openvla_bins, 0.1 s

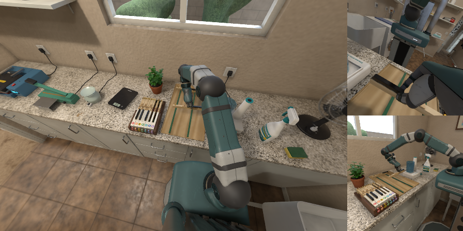R 124 -65 802, 32 59 74, -21 81 -54, 0, tips 15 34 124, 16 56 125, 7 44 64. Base. Head 10 56. Camera 757, 0 -56 -83

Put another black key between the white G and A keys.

124 127 128 135 131 128 0 128 128 128 128 128 128 128 129 127 128 128 128 128 128
